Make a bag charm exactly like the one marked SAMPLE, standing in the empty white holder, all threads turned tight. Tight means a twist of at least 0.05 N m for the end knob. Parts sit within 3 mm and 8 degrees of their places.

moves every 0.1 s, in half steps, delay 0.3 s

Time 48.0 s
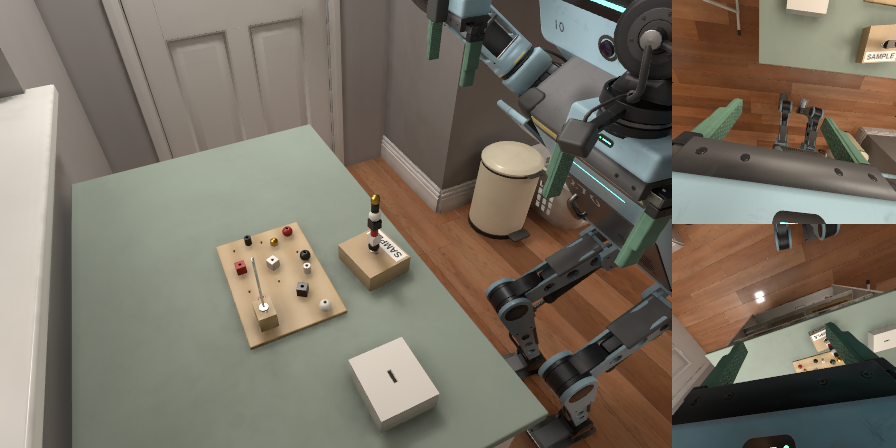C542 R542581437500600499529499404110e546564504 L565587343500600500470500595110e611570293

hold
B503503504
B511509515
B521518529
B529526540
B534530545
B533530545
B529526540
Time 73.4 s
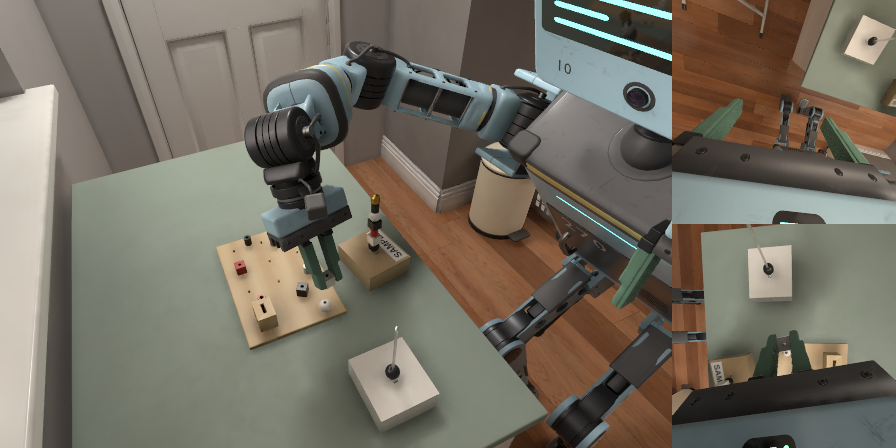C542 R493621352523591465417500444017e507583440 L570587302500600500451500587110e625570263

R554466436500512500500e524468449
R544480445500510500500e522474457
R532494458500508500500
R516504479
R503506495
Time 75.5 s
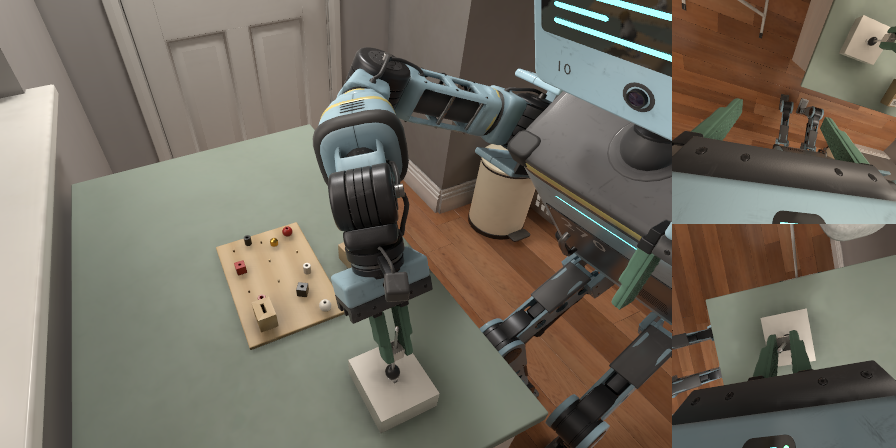C542 R511632329518591462410500457017e509583426 L570587302500600500451500587110e625570263

R500504500500500500510
hold
hold
hold
hold
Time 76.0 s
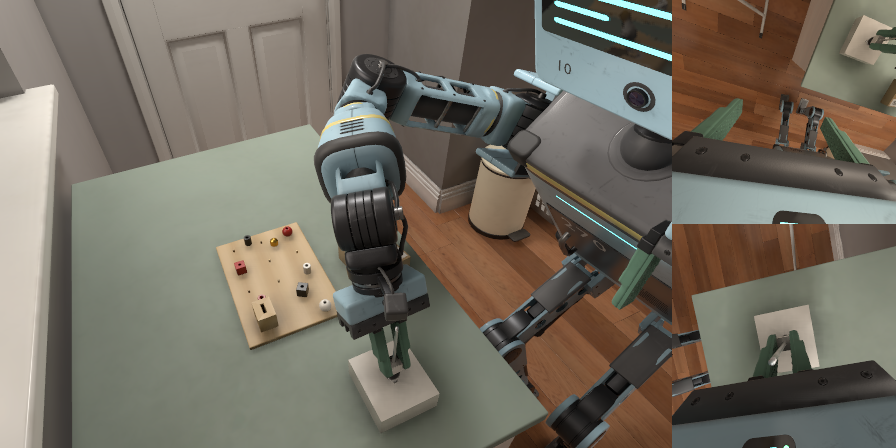C542 R512637329518591462410500457020e508585426 L570587302500600500451500587110e625570263

hold
R495488509
R489476519
R480458537
R469448551
R446460559
R428484563e494504547
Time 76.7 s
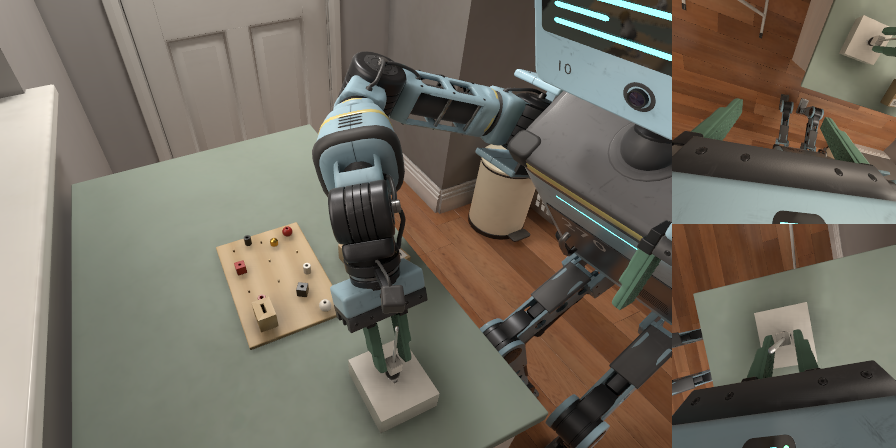C542 R510634332518591462410500457027e508583430 L570587302500600500451500587110e625570263

R416506561e493514542
R414516555500500500497
R413524554
R413524554500502500500
R414524553
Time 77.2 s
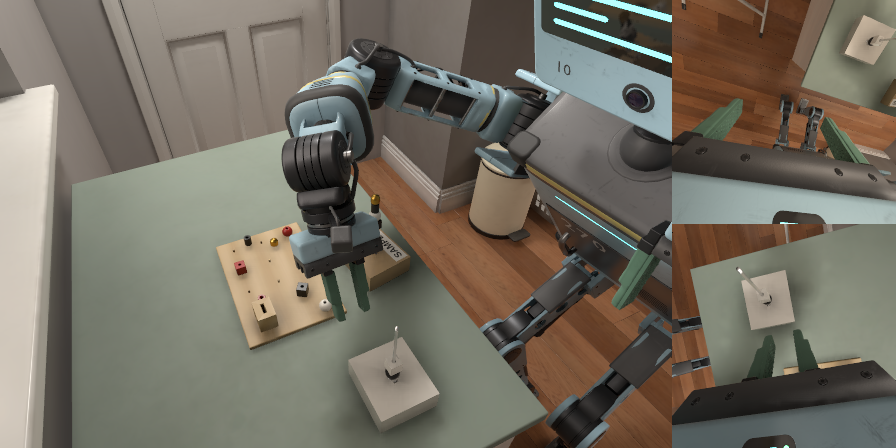C542 R495627346518591462410499457027e507584440 L570587302500600500451500587110e625570263

R417522550
R425522545
R433524543e496514495
R448526533
R465528522
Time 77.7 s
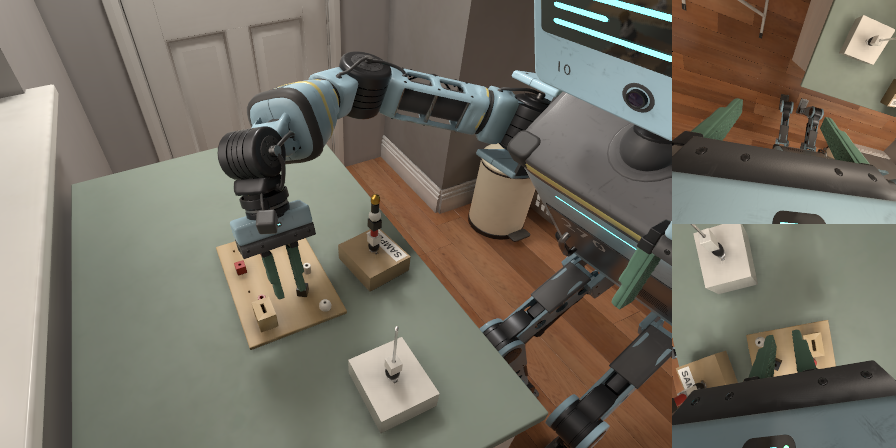C542 R472634361518590461409500458024e505591445 L570587302500600500451500587110e625570263

R483522511
R495512502
R498506499
hold
hold
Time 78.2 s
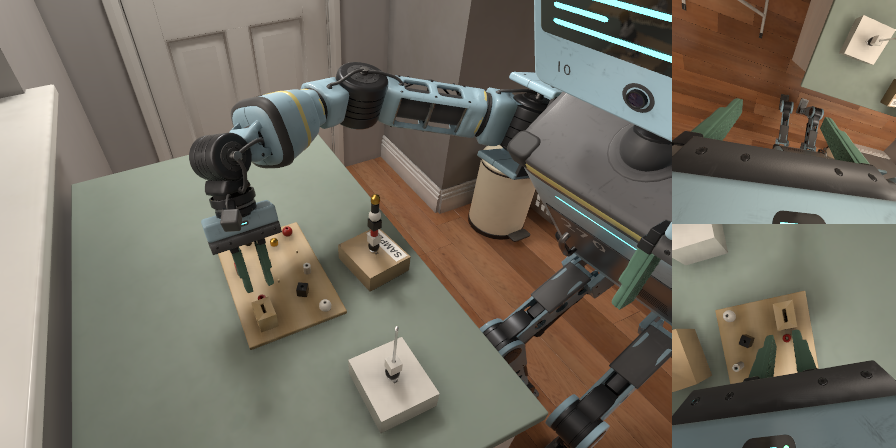C542 R460640369518590461409500458024e504595444 L570587302500600500451500587110e625570263

hold
R501510498
R500522500
R500532500
R500534500
R500530500
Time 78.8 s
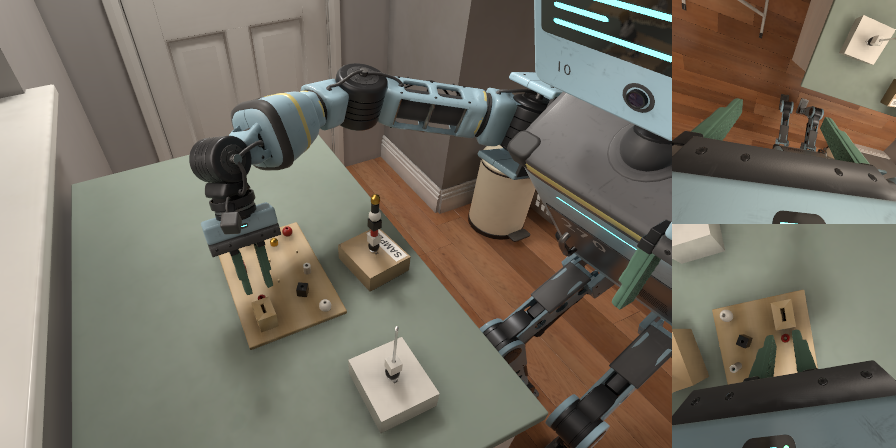C542 R460642368517591461409499458024e504596444 L570587302500600500451500587110e625570263

R499520502
R500510500
R500506500
hold
hold
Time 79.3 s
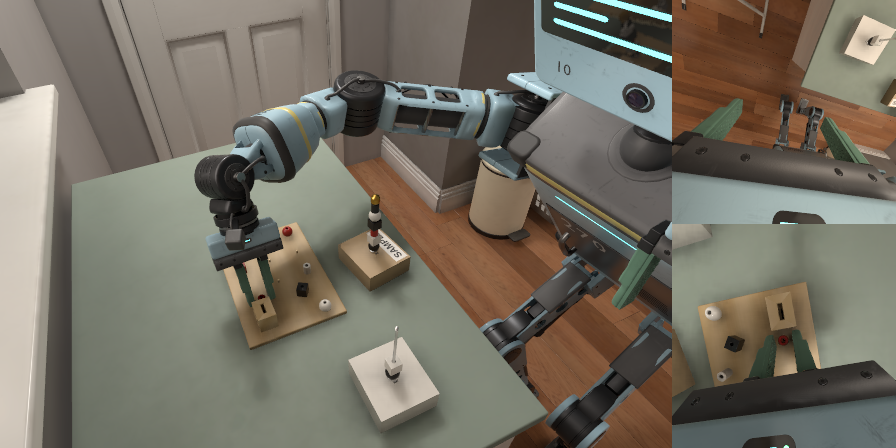C542 R460649368517591461409500458024e503600445 L570587302500600500451500587110e625570263

R500500500501500498476
hold
R501500498500500500500
R500500500
hold
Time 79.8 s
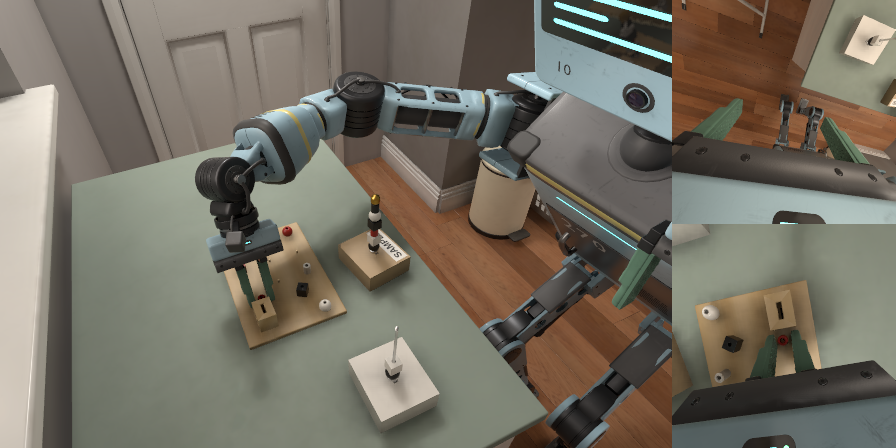C542 R460650369518591462409500458014e503600445 L570587302500600500451500587110e625570263

hold
hold
R500484500
R500466500
R501444498
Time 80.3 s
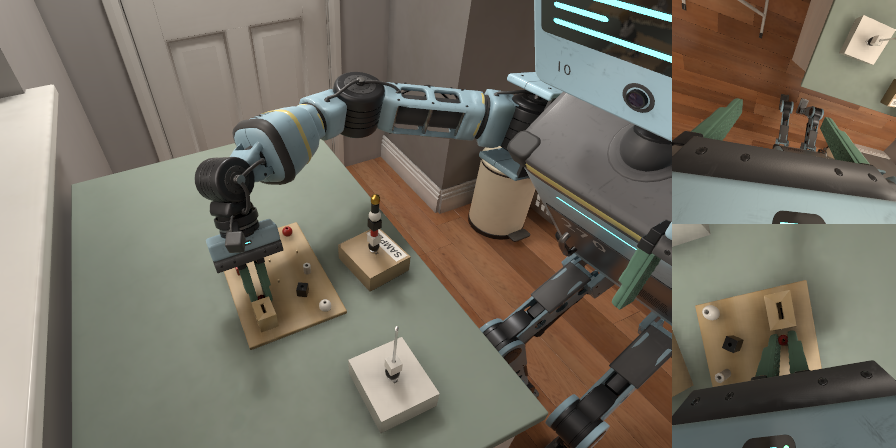C542 R460650368518591462409500458012e503600445 L570587302500600500451500587110e625570263

R506432497
R520426484
R540428469e509456489
R560442453
R574454445
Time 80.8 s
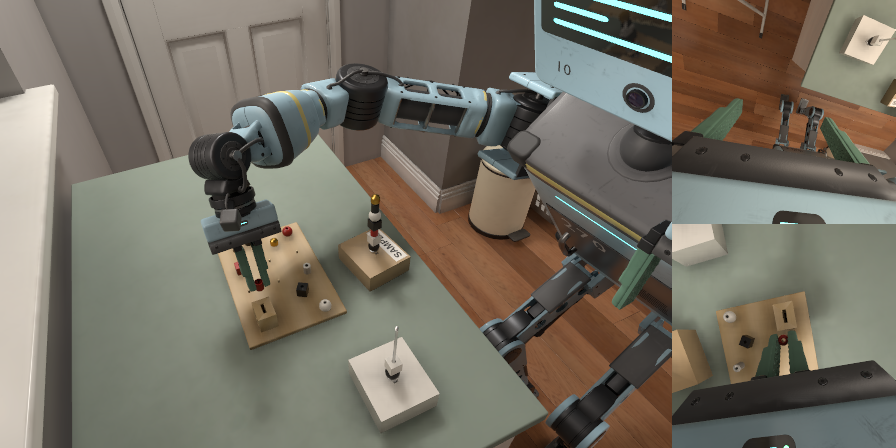C542 R460638368518591462409500458012e504596444 L570587302500600500451500587110e625570263

R580462442
R581460440
R581460440
R582460438e516464468
R579462441500498500500
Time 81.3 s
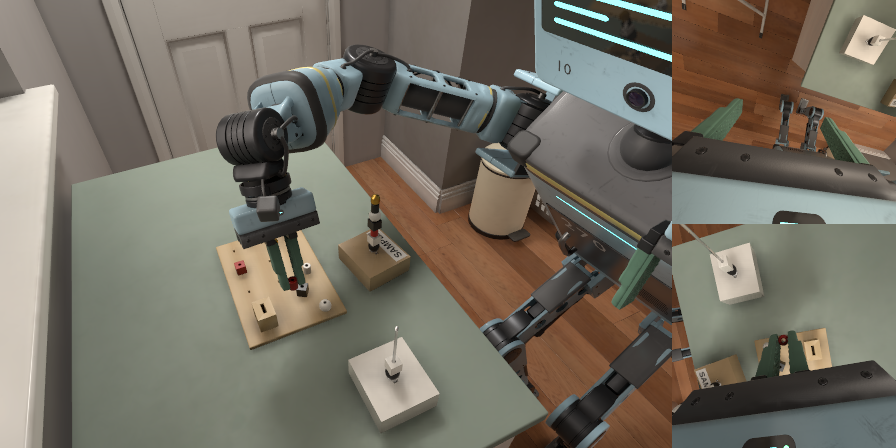C542 R480622353517591462409500458012e507585440 L570587302500600500451500587110e625570263

R578464442
R574468445
R569472449
R555486459
R542500470
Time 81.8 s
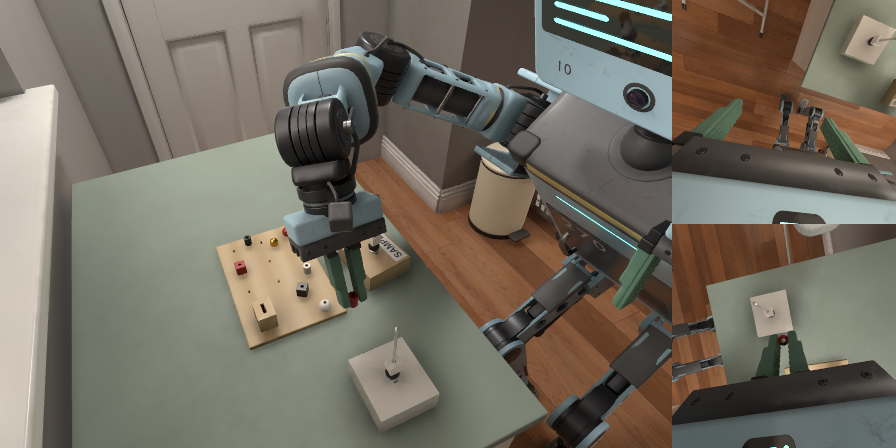C542 R500613338518591462410500457012e510578432 L570587302500600500451500587110e625570263

R522506485e499508490
R506506494e494514494
R497506501
R499504502
R500502500
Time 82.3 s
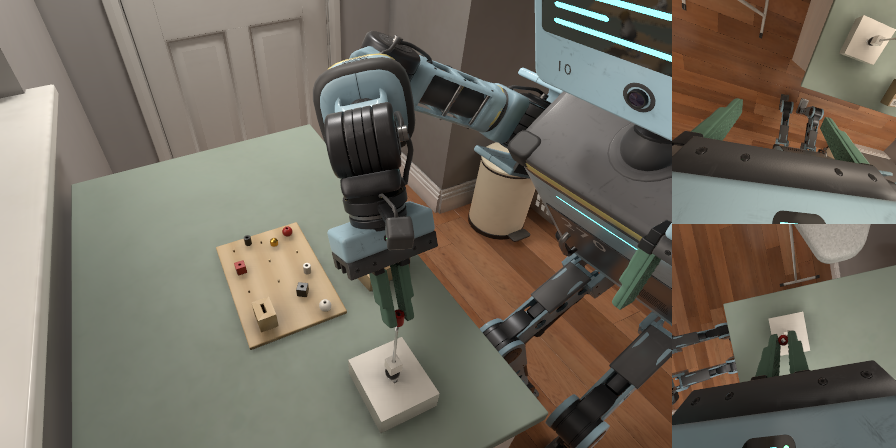C542 R511611330518591462410500457012e512576425 L570587302500600500451500587110e625570263

hold
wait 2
R500506500
R500516500
R500526500
R500536500
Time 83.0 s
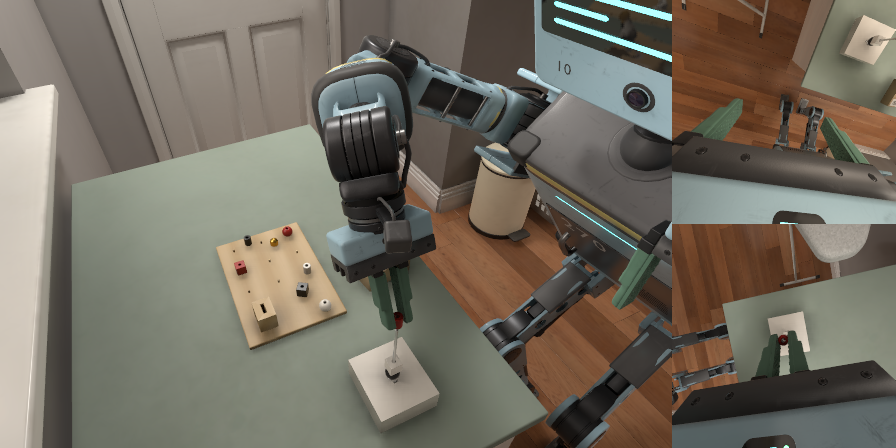C542 R511612330518591462410500457012e512576425 L570587302500600500451500587110e625570263

R500554500
R500566500
R502562501
R502550501
R500534500
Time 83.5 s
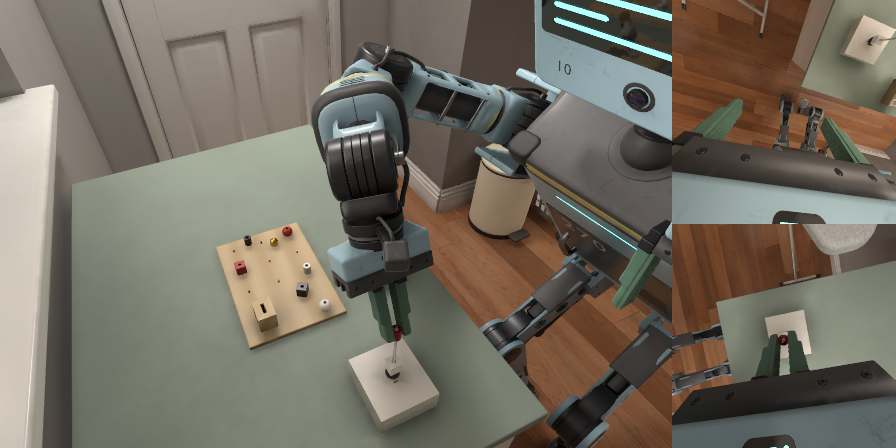C542 R511622330518591462410500457012e509582426 L570587302500600500451500587110e625570263

R500520500
R499510502
R499506502500500500516
R500502500
hold
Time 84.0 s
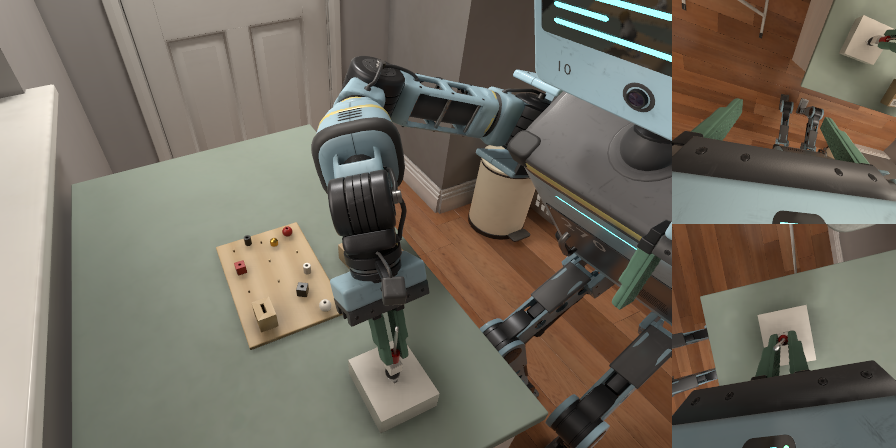C542 R511632330518591462410500457012e508586427 L570587302500600500451500587110e625570263

hold
hold
hold
R494498510
R485496524500502500500
R469494544500510500500e495492545
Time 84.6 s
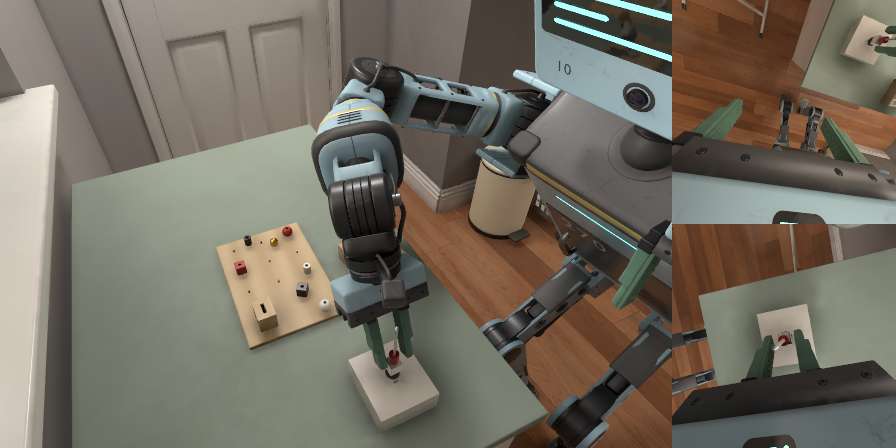C542 R511633330518591462410500457028e508586427 L570587302500600500451500587110e625570263

R453496563500518500500e495490566
R445500575500524500500e496496578
R439506576500530500500e498502581
R437508572500532500500e500506573
R437510572500532500500e504502566
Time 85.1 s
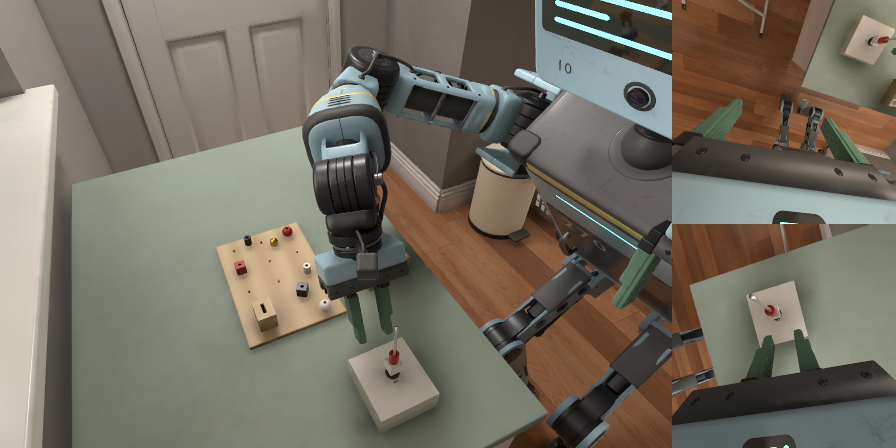C542 R503632341514591460406500466028e507585436 L570587302500600500451499587110e625569263

R439510569500532500500e505506560
R440512567500534500500e507506557
R444516565502532501500
R448516560502528501500
R460522547500522500500
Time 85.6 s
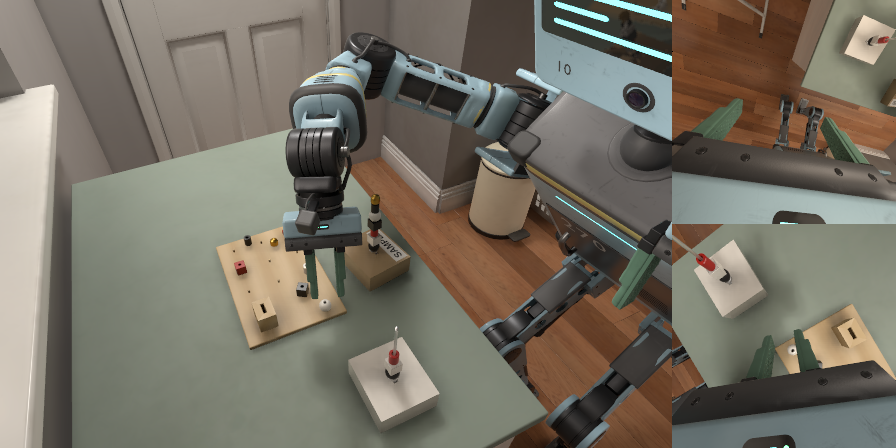C542 R487635360502590457400500495028e507586456 L570587302500600500451500587110e625570263

R472522530500514500500
R485520515500508500500
R495512504
R500506500
R500502500
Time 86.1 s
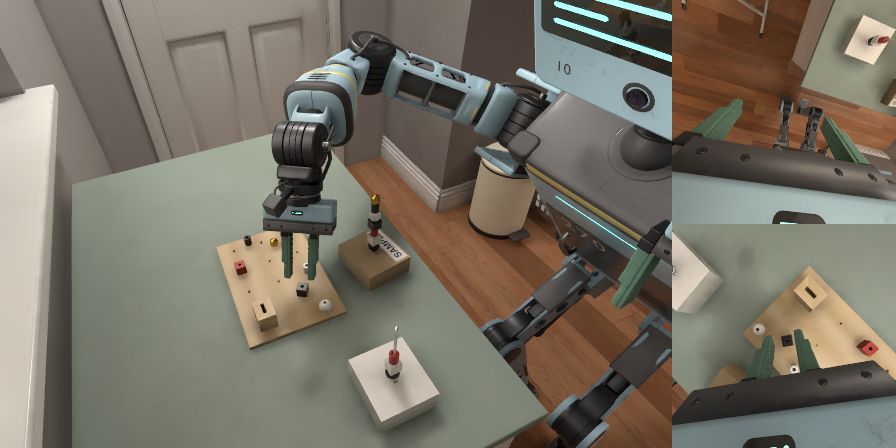C542 R476640373493590458401500516028e509589467 L570587302500600500451500587110e625570263

hold
hold
R501510498
R502520497
R502532497
R503536499
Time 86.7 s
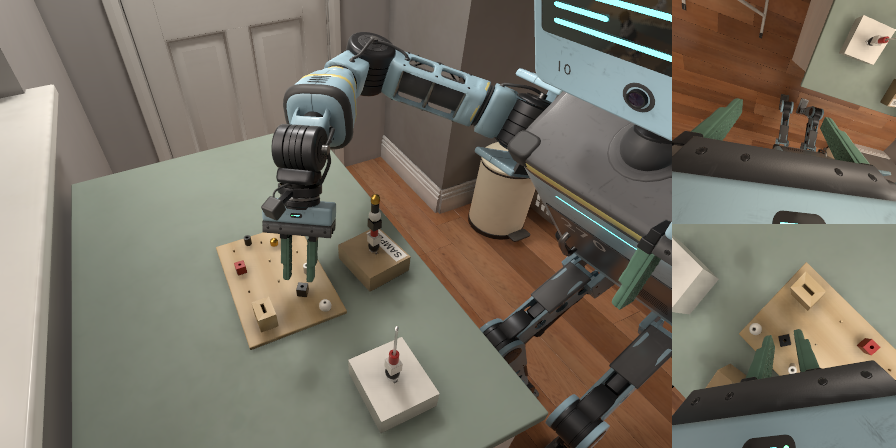C542 R476641373493590458401500516028e509590467 L570587302500600500451500587110e625570263

R502530501
R500518500
R500510500
R500504500
R500502500
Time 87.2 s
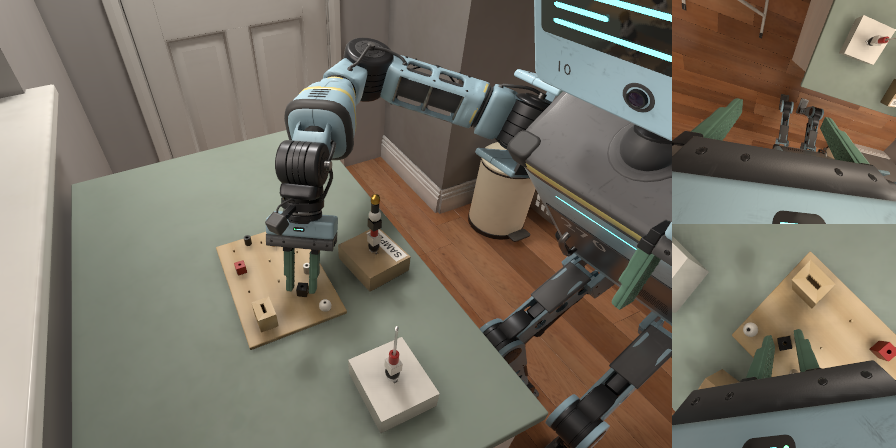C542 R476649373493590458401500516028e508593467 L570587302500600500451500587110e625570263

R500500500502500501471
hold
hold
hold
hold
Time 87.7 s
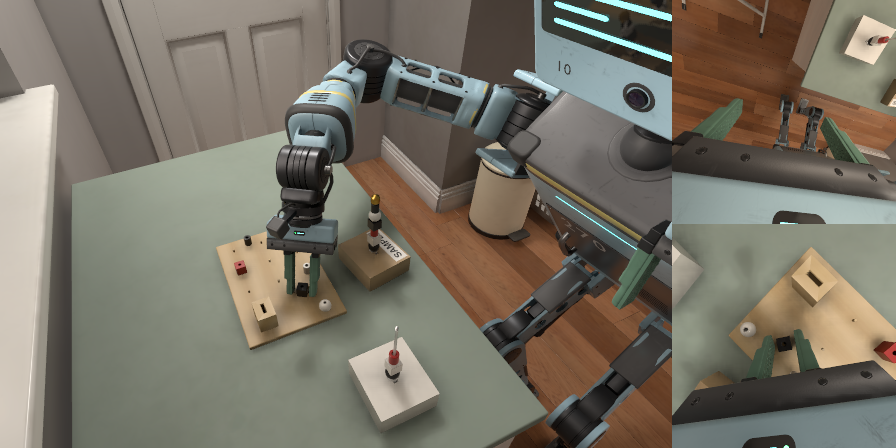C542 R476650373493591458401500516026e508593466 L570587302500600500451500587110e625570263

hold
R501488498e502488497
R504472493500498500500
R517456477500490500500
R534448459501484498500
R544442445501478498500
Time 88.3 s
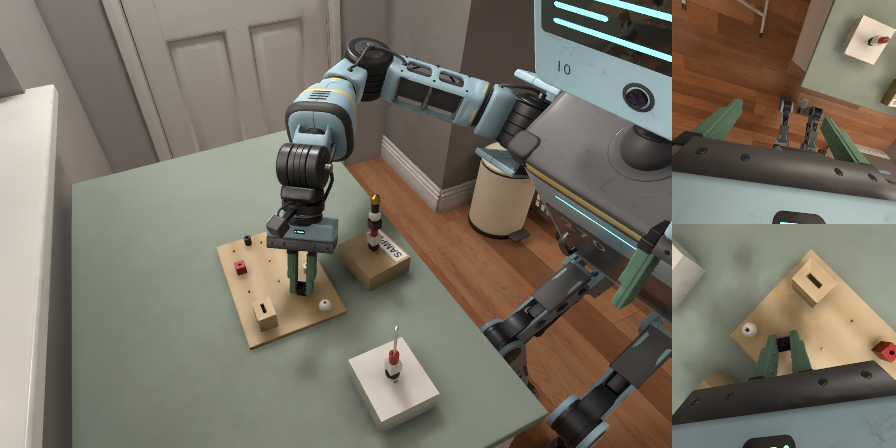C542 R477647372493591458401499516017e508591466 L570587302500600500451500587110e625570263

R550442439498476499500
R552442435498474499500e500472447
R553444433500474500500e503470442
R554442432500474500500e504474436
R557444431500472500500e507474430
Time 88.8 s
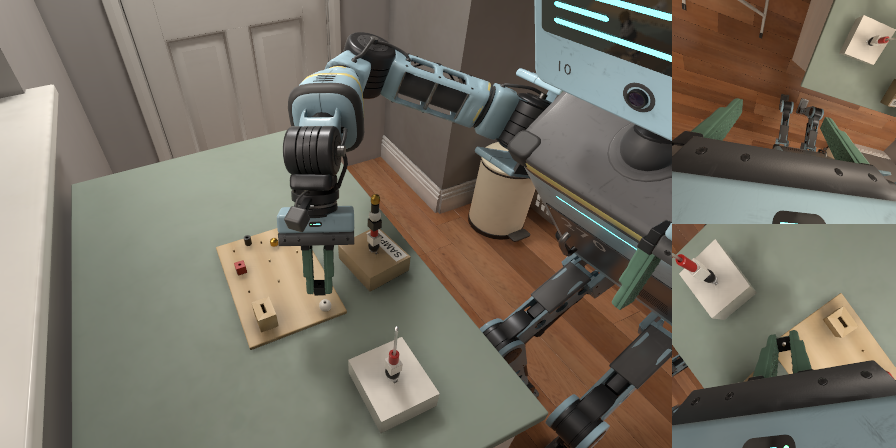C542 R488632358502591458400500496017e508585454 L570587302500600500451500587110e625570263

R556444433500472500500
R554446436498474499500
R551450437498476499500
R546458441500478500500
R538474452500482500500
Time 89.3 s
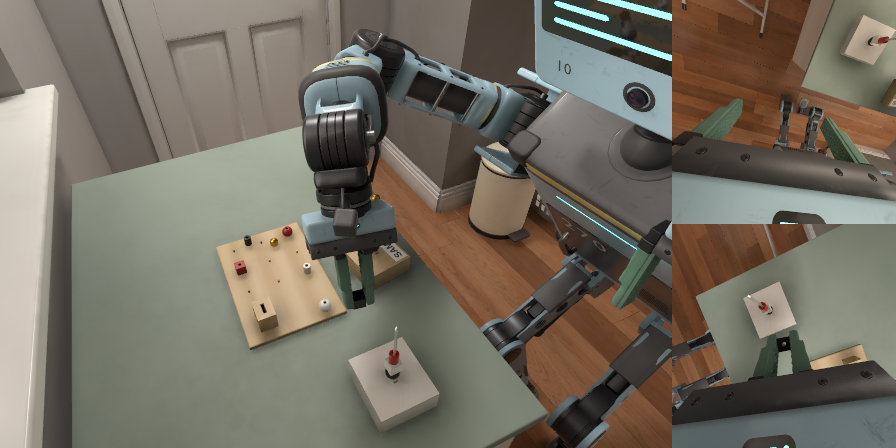C542 R503617340512591460404500471017e509578436 L570587302500600500451500587110e625570263

R527490467500486500500
R514502483
R503506495498498499500
R500506500
R500504500
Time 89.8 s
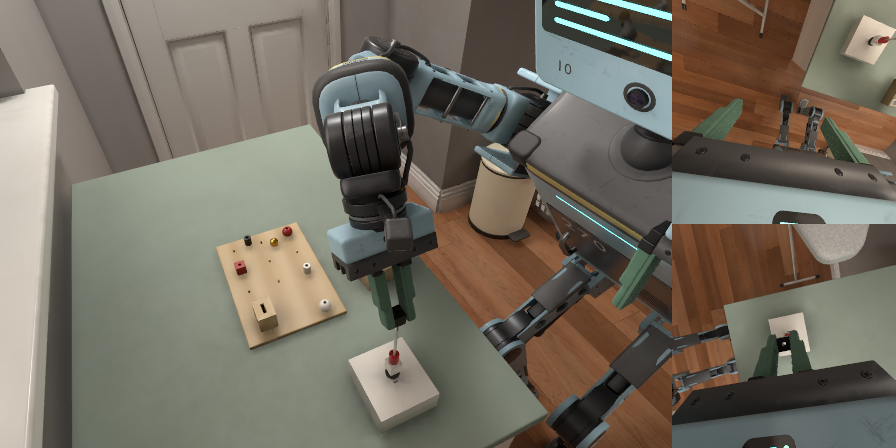C542 R511611329518591462410500457017e512576424 L570587302500600500451500587110e625570263

hold
R500502500
hold
hold
R499508502
R499518502
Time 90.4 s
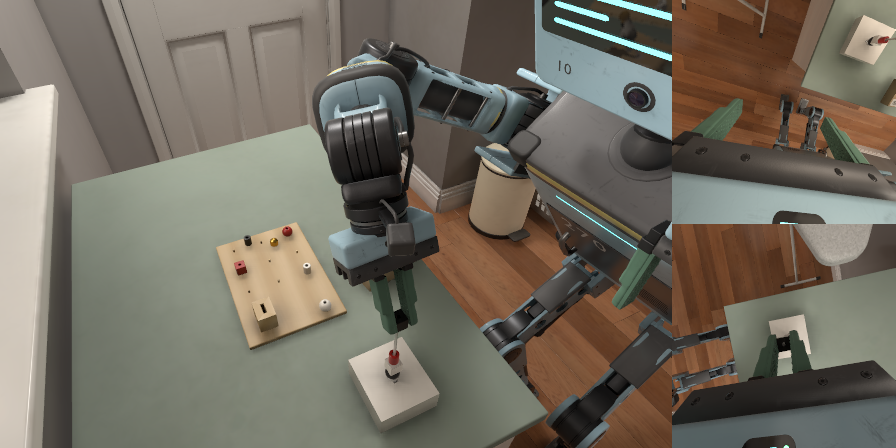C542 R512612329519590462410500457017e512577424 L570587302500600500451500587110e625570263

R500534500
R500546500e494510503
R500554500502500501500
R500554500
R500544500
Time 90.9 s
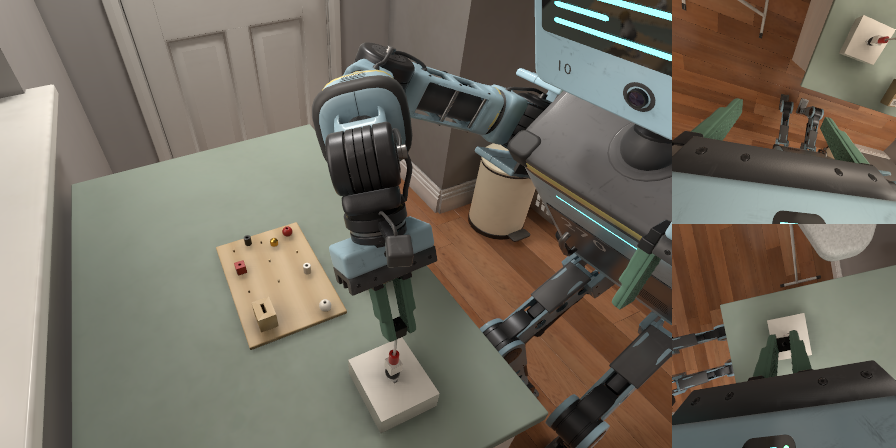C542 R511619329518591462410500457017e511580425 L570587302500600500451500587110e625570263

R499526502
R499512502
R500504500500500500514
hold
hold
